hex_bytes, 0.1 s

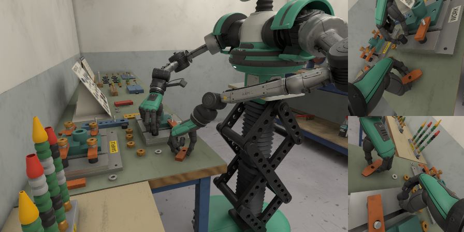R -80 322 769, -2 100 -5, -35 -5 -93, 29, tips 15 23 125, 24 68 126, 6 67 125, -10 43 56, -22 42 51. L 28 366 664, 0 100 -1, 93 0 -38, 21, tips 15 -30 124, 24 -66 125, 6 -66 124, -9 -40 60, -21 -39 54. Base. Camera 381, 0 33 94, 100 1 0

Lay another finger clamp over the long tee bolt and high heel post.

800800800800800800A148008008008008008008008008008017EF83680C7E481C800800800800800800EE6800800800800800800800800800800800800800800800800800800
